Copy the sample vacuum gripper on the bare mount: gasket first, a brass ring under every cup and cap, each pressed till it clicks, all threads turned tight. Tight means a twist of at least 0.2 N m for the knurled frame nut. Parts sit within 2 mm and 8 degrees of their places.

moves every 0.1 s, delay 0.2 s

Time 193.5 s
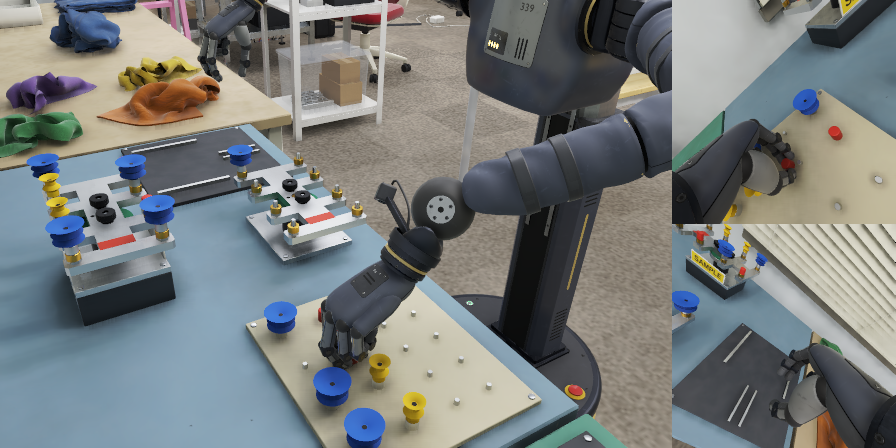C531 R447590545501600500413500450037t515521624i524572625m506573625r490540566l479539559e502540631 L508632388500600500590500543010t515469625i524443626m507443626r490460566l479461559e604552398

Lt502485496i499503497m499506497r500500497
L501502500t502487496r500500497l501500497
L501501500t502487496i499503497r500500497
L501499500t501489497r500500497l501499498
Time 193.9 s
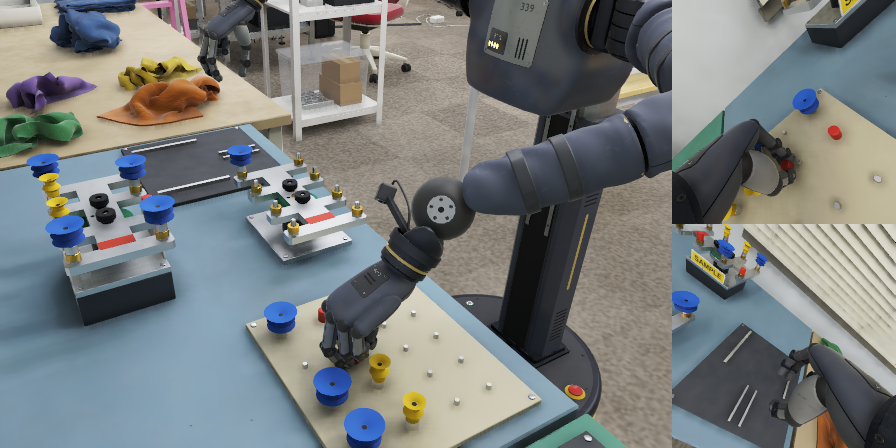C531 R447590545500600500413500450037t515521624i524572625m506573625r490540566l479539559e502540631 L508632389500600500590500543007t515468624i524447627m506444625r490460564l479461558e604552398

L501495500i498506498m500506497r500500497l500500498
L500491501
L499486504t500490497r500499497l500500498
L498482509
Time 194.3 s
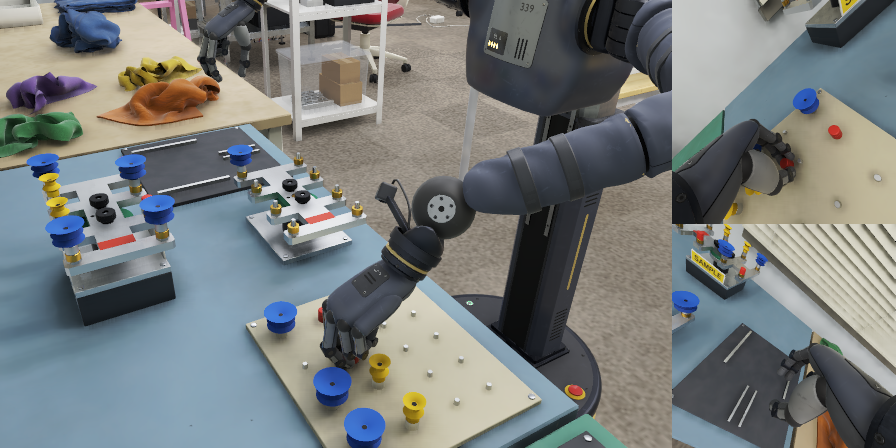C531 R447590545501600500413500450037t515521624i524572625m506573625r490540566l479539559e502540631 L508631388500600500590500543007t516466624i524445625m506443625r490460561l479460555e604552397

L495480522e496488501
L492481537i499505498m500506498r500499498l500499498
L489483546
L488486549
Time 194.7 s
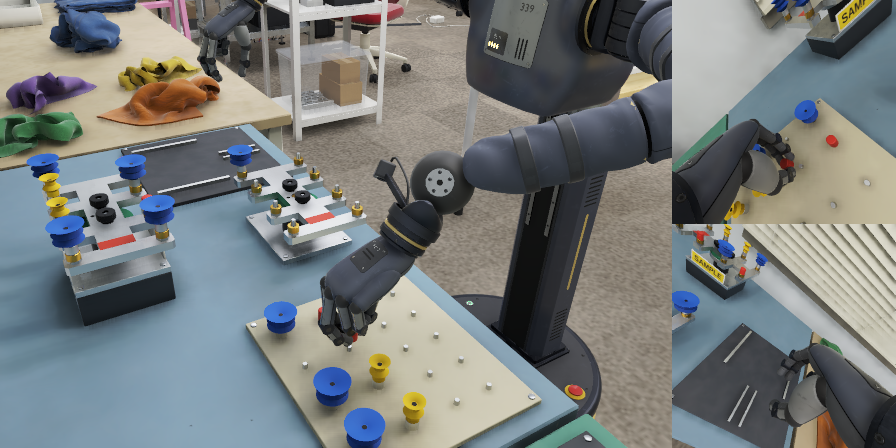C531 R447590545501600500413500450037t515521624i524572625m506573625r490540566l479539559e502541631 L507624393500600500590500543007t515466624i524445626m506444625r490459558l479460553e605548397

L488487550r500499499l500499499
L489488550e475494507
L489488550e472491509
L489488551
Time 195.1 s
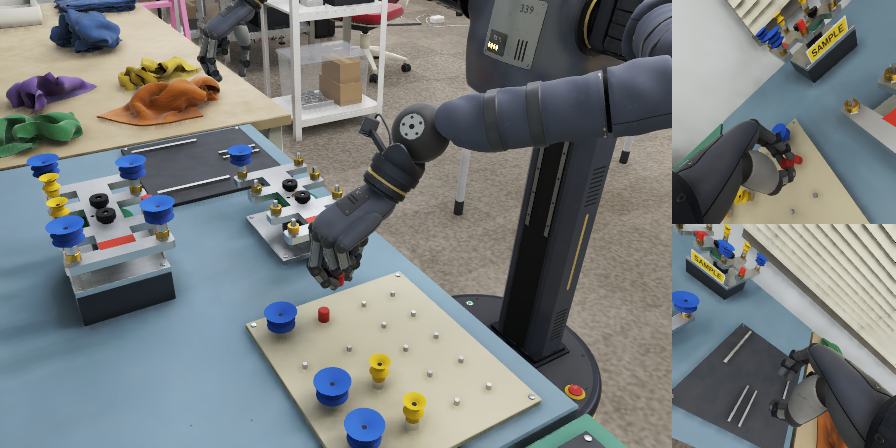C531 R447590545501600500413500450037t515521624i524572625m506573625r490540566l479539559e502541631 L502618414500600500590500543007t515466624i524445625m506443626r490458556l478459551e598546399

L488489551
L488490551
L489491550e466494518
L489492550e465493521
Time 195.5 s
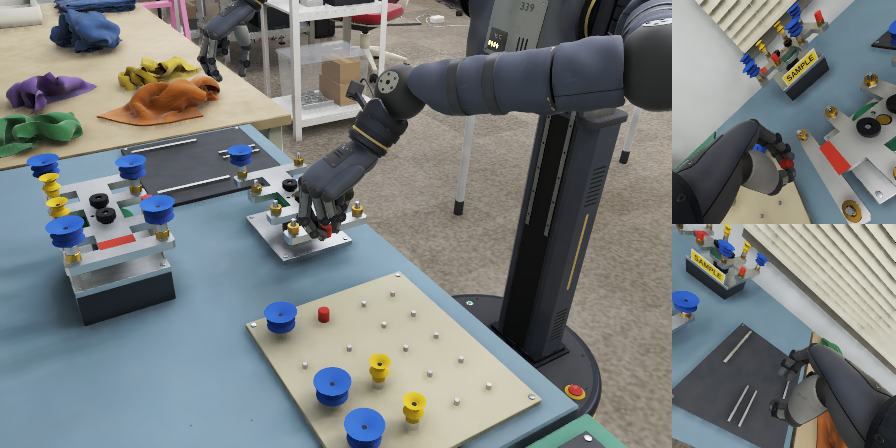C531 R447590545501600500413500450037t515521624i524572625m506573625r490540566l479539559e502540631 L498612436500600500590500543007t515466624i524445625m506443626r490458556l478458551e586543404

L489493551e464495524
L488495552e464496527
L488496552
L488495551
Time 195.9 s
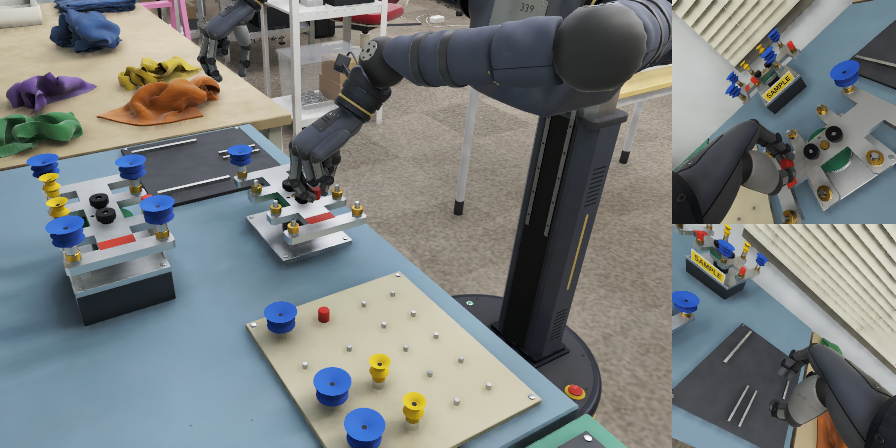C531 R447590545500600500413500450037t515521624i524572625m506573625r490540566l479539559e502540631 L493609458500600500590500543007t515466624i524445625m506443626r490458556l478458551e571541413

L489495550
L490496549e470499536
L490498544t499490497m500507497r499499500e475499533
L491499537e480502529
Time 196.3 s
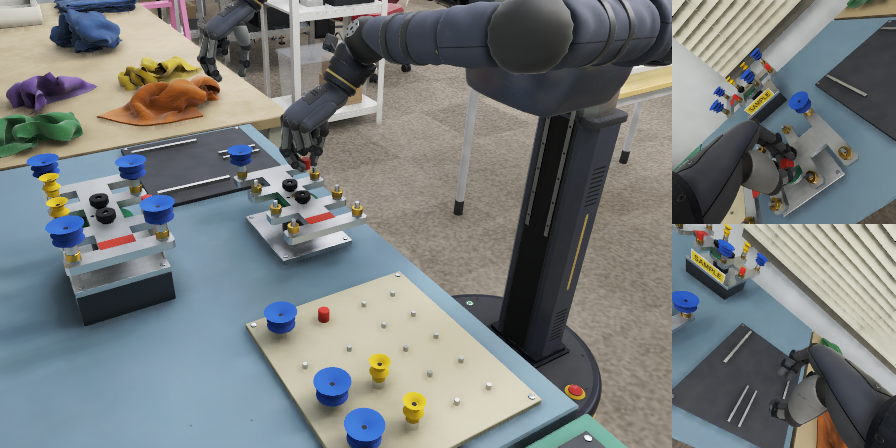C531 R447590545501600500413500450037t515521624i524572625m506573625r490540566l479539559e502541631 L488607481500600500590500543007t515466624i524445625m506443626r490458556l478458551e556541426

L495503526e486504522
L497505515
L499504507
hold
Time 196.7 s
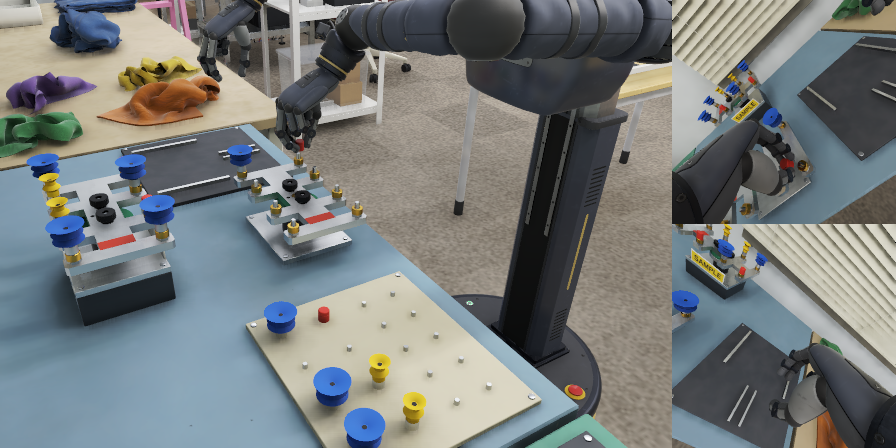C531 R447590545501600500413500450037t515521624i524572625m506573625r490540566l479539559e502540631 L485607497500600500590500543007t514466624i524445625m506443626r490457556l478458551e547541439

hold
L500500499
hold
hold
hold
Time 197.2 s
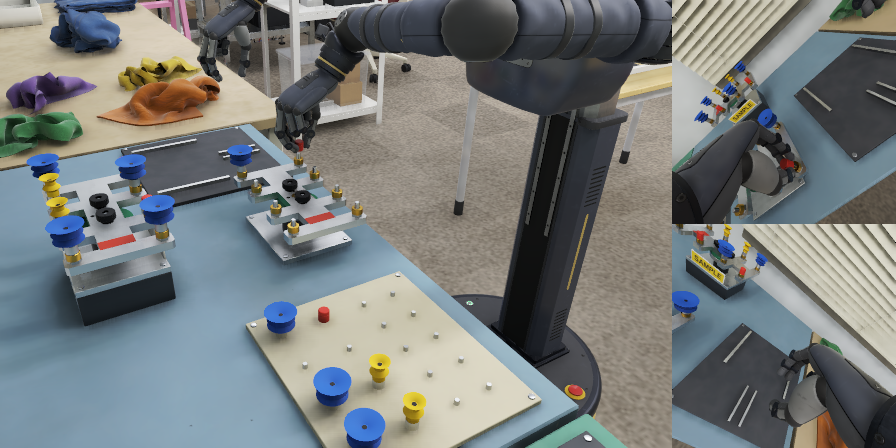C531 R447590545501600500413500450037t515521624i524572625m506573625r490540566l479539559e502540631 L484608499500600500590500543007t514466624i524445625m506443626r490457556l478458551e546542441

L499501500
L498502500
L499503500
L500504500
L500505500
L500505500
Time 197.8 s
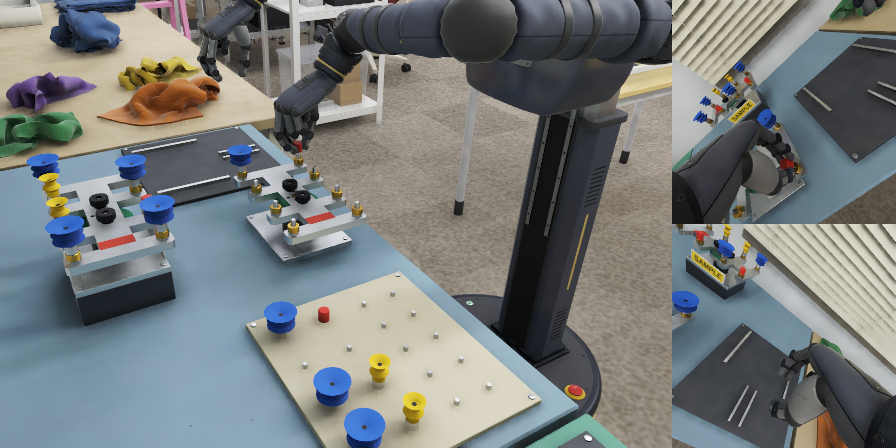C531 R447590545501600500413500450037t515521624i524572625m506573625r490540566l479539559e502540631 L484609499500600500590500543007t514466624i524445625m506443626r490457556l478458551e546543441

L500505500
L500505500
L500503500
hold
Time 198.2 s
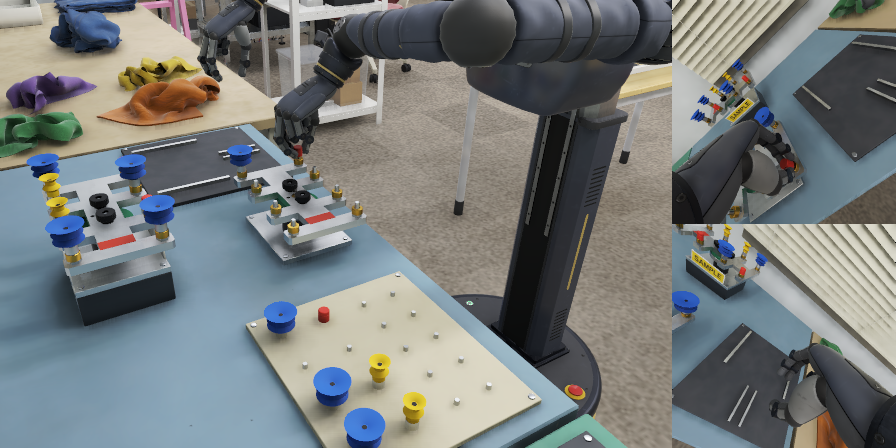C531 R447590545500600500413500450037t515521624i524572625m506573625r490540566l479539559e502540631 L484611499500600500590500543007t514466624i524445625m506443626r490457556l478458551e546544441

Lt501490497m500508496
hold
Lt502487496i499505498m499509495
L500501500t502478492i498509496m499512493l501500501
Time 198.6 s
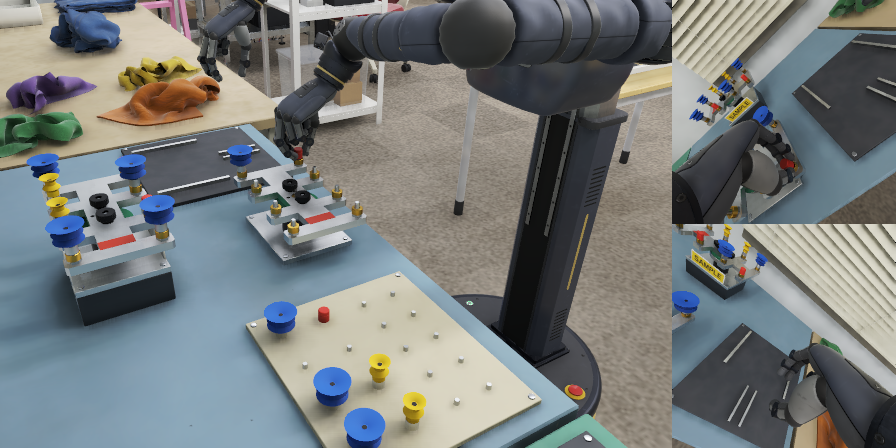C531 R447590545501600500413500450037t515521624i524572625m506573625r490540566l479539559e502540631 L484612499500600500590500543007t514467624i524445625m506443626r490457556l478458551e546544441

L500502500t503475491i498510496m499513493
L500503500t502475490
L500504500
L500505500
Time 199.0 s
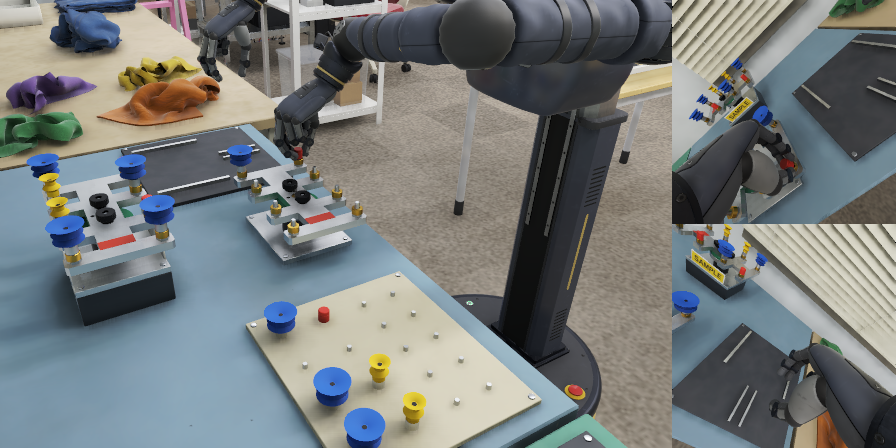C531 R447590545501600500413500450037t515521624i524572625m506573625r490540566l479539559e502540631 L484612499500600500590500543006t515466624i524446625m507444625r490457556l478458551e546545441

L500506500
L500507500
L500509500
L500510500
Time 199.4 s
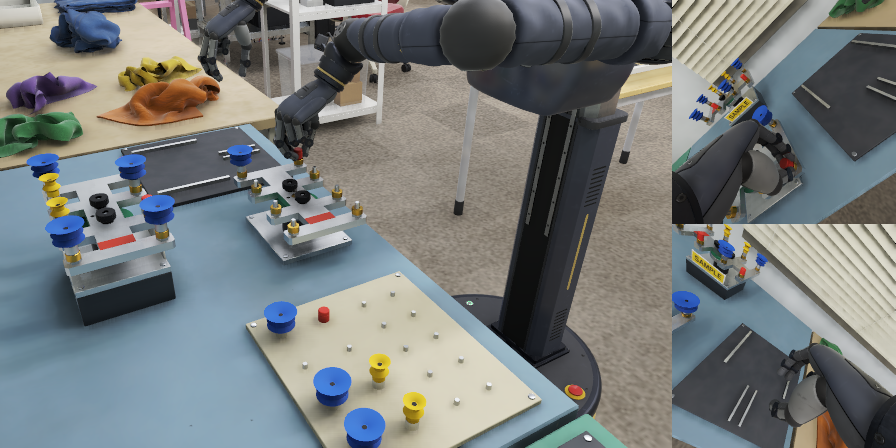C531 R447590545500600500413500450037t515521624i524572625m506573625r490540566l479539559e502540631 L484612499500600500590500543005t515466624i524446625m507444625r490457556l478458551e546545441

L500510500
hold
hold
L500504500t501487496i499504498m499506498
L500500500500500500500t500499500i500499500m500500501
